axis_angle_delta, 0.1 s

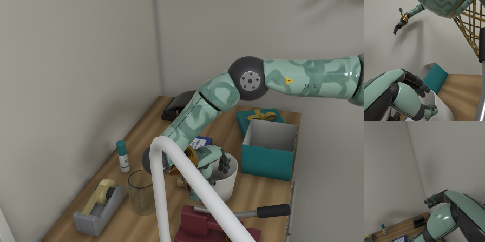R 389 -108 1246, -3 88 -47, 99 10 13, 81, tips 13 -10 103, 18 89 104, 3 90 105. L 280 390 956, 12 -34 -93, -32 88 -36, 26, tips 12 -20 105, 18 -58 105, 4 -59 105. Camera -242 699 1484, 77 -34 -53, -43 -90 -5

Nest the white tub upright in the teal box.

right position: 0.0 0.0 0.0; rotation: 0.68 -0.71 -0.21 0.1
left position: 0.4 0.2 0.0; rotation: -0.02 0.02 1.00 3.5; gripper: 2.6; thumb: 0.0 0.0 0.0; index: 0.0 0.0 0.0; middle: 0.0 0.0 0.0
